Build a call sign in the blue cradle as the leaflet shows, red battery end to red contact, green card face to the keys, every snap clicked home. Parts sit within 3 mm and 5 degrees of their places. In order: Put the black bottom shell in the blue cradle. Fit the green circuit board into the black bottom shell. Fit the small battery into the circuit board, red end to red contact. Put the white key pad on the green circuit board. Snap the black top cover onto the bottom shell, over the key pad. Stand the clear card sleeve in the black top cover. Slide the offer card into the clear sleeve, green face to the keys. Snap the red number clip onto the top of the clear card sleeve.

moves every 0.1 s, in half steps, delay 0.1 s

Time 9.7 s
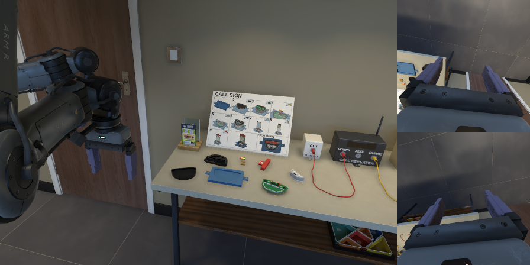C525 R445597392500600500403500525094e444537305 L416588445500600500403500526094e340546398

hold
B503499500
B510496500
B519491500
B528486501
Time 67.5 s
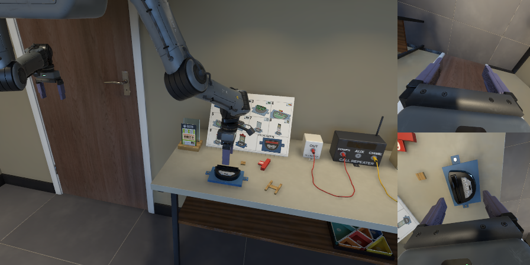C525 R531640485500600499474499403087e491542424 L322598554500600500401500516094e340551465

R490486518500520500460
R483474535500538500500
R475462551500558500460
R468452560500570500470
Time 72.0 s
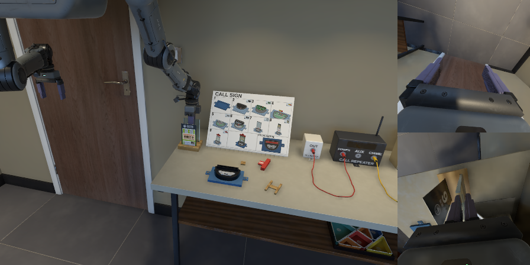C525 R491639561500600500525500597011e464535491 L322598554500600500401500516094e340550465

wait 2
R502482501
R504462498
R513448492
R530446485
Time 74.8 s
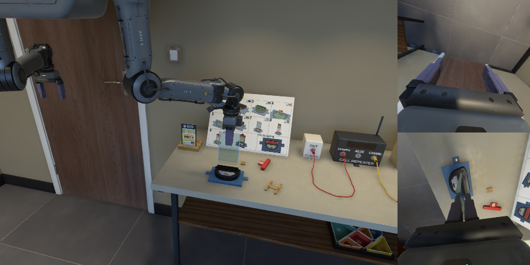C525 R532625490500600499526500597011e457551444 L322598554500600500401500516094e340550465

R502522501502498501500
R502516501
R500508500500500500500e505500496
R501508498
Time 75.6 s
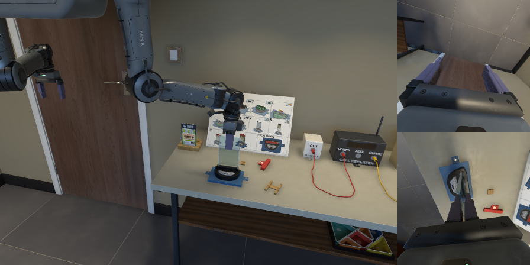C525 R533630490500600500525500597011e458551445 L322598554500600500401500516094e340550465

R500518500
R500514500
hold
hold
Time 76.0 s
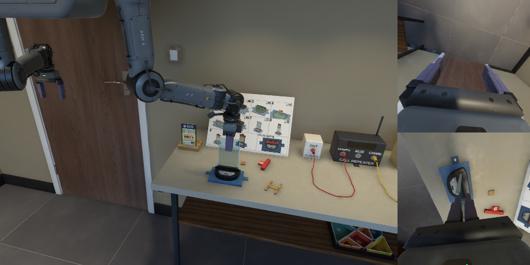C525 R533632490499600500525501597011e459551446 L322598554500600500401500516094e340550465

R498506499
R498502499500500500513
R500500500
hold
hold
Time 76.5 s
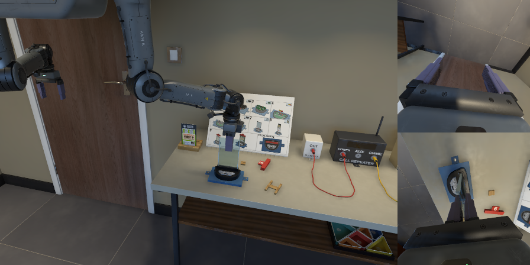C525 R533632490500600500525501597011e459551446 L322598554500600500401500516094e340551465

hold
hold
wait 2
R500482500
R500460500
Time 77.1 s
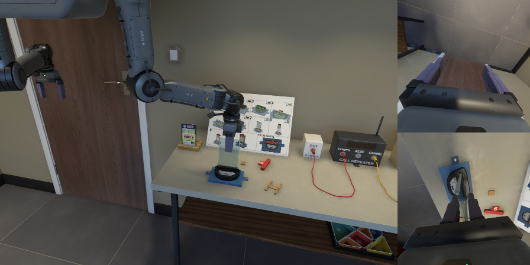C525 R533632490499600500525501597024e459551446 L322598554500600500401500516094e340550465

R500440500
R496428502500500500496
R482430522
R464440545
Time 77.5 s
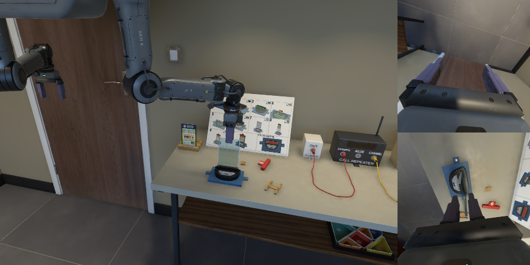C525 R532618491500600500525500597024e457551442 L322598554500600500401500516094e340550465

R446448570
R436456585
R430468593
R425482597
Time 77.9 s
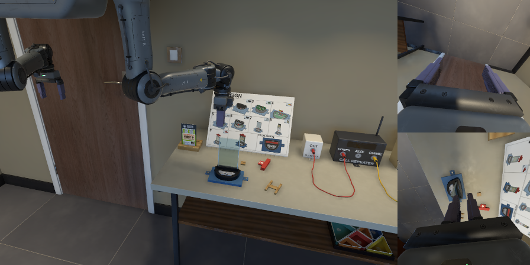C525 R520607507500600499525500597020e460551441 L322598554500600500401500516094e340550465

R424496598
R425508597
R428528593
R432548587
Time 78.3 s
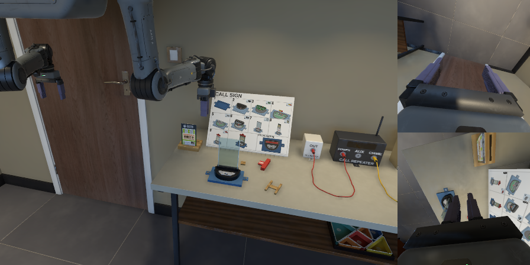C525 R505606526500600499525501597020e463550447 L322598554500600500401500516094e340550465

R438560579
R449560567
R461548549503500500500
R475532532
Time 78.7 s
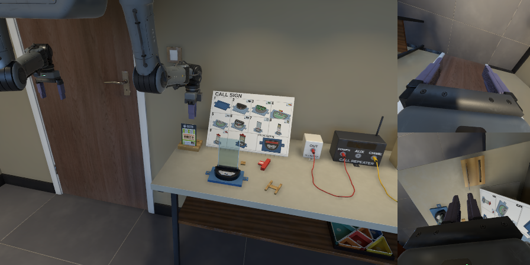C525 R490620544500600499525501597020e460548463 L322598554500600500401500516094e340550465

R488516514
R498504503
hold
R500500500
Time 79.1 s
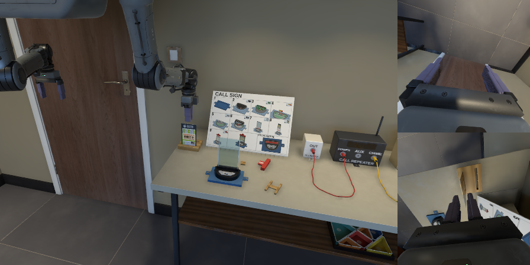C525 R488623547500600500525500597020e459548465 L322598554500600500401500516094e340550465

hold
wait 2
R501514498
R500528497
R498530499
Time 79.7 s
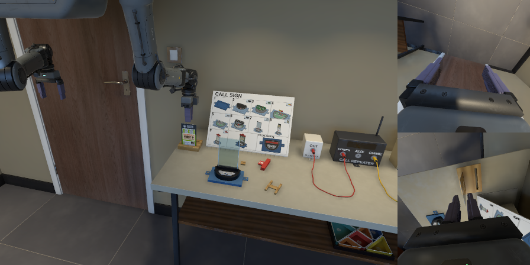C525 R488624547500600500525500597020e459547465 L322598554500600500401500516094e340550465

R500524500
R500512500
hold
hold
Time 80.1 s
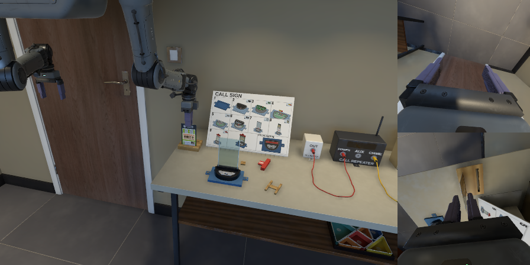C525 R488629547500600500525500597020e458547467 L322598554500600500401500516094e340550465

R500500500500500500480
hold
hold
hold
hold
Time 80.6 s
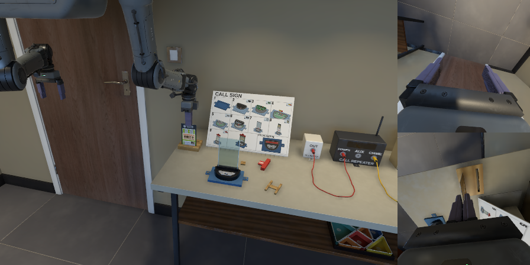C525 R488629547500600500525500597001e458547467 L322598554500600500401500516094e340550465

hold
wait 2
R498496499 L500496500
R498482499e505484496 L500482500e500482500
R501466498e507464497 L500466500e500464500
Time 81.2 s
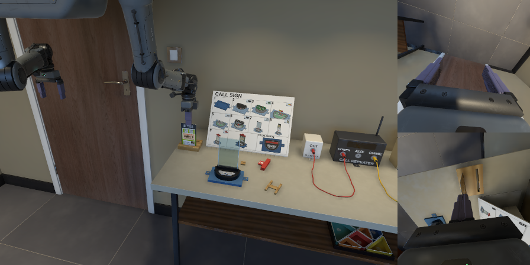C525 R488628547500600500525500597000e458547467 L322598554500600500401500516094e340550465

R502454501e503456500 L500454500e500456500
R500452500e500458500 L500452500e500458500
R498456499e500458500 L500454500e499458502
R500466500e500458503 L500466500e500458500
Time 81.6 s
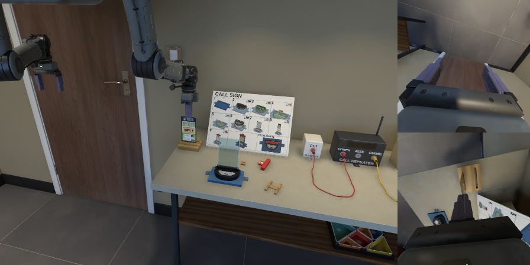C525 R488617547500600500525500597000e459536466 L322586554500600500401500516094e339539465

R500482500e501470506 L500482500e500472500
hold
hold
hold
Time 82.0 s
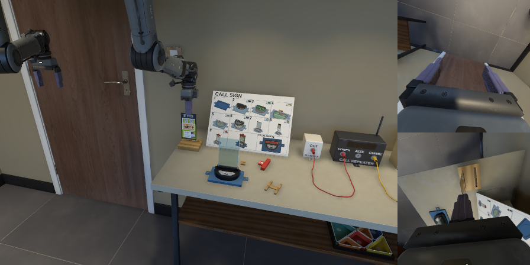C525 R488615547500600500525500597000e459532466 L322584554500600500401500516094e340536465

hold
R516492494
R537486489
R564476481
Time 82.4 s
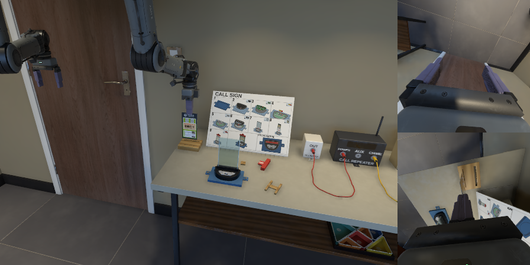C525 R490613546500600500525500597000e459533466 L322584554500600500401500516094e340536465

R585468472
R598460461
R598456451
R591452436
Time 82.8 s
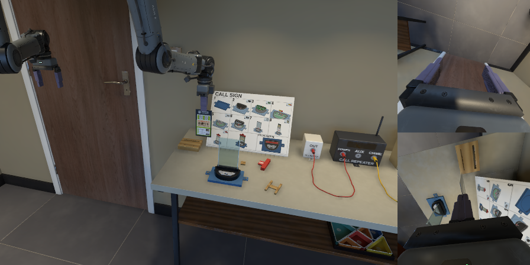C525 R512605538500600501525499597000e466533462 L322584554500600500401500516094e340536465

R581452422
R571452413
R560452407497500500500
R544454402
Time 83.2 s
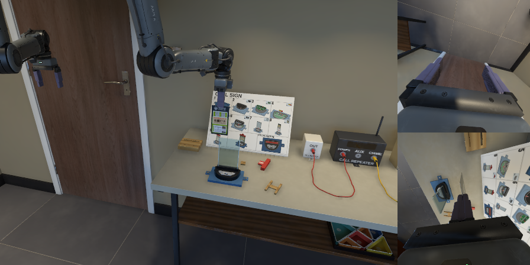C525 R528594519500600500525500597000e467535452 L322584554500600500401500516094e340536465

R532456395
R517460395
R509466404
R504474427
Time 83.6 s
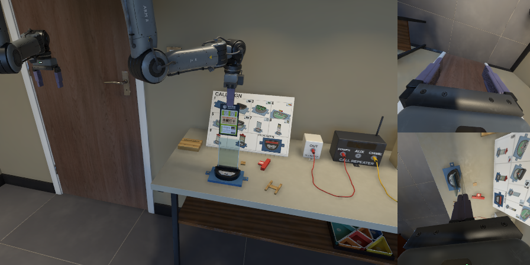C525 R533585499500600500525500597000e463536444 L322584554500600500401500516094e340536465

R500484454
R500492478
hold
hold
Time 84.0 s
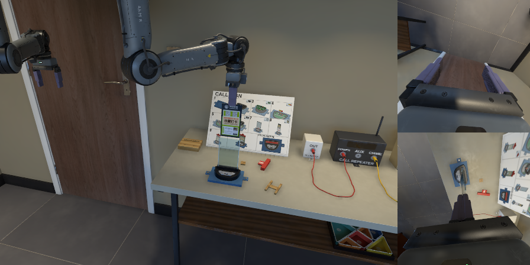C525 R533582490500600500525500597000e458536439 L322584554500600500401500516094e340536465

hold
hold
R502500501502500501500
R503500500504498505500
R504502498504498508500
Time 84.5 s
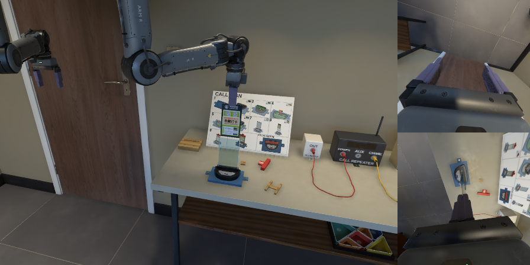C525 R533582490499600500525500597000e459536440 L322584554500600500401500516094e340536465

R506504499503500507500
R504506498501500506500
R501508498
R500510500
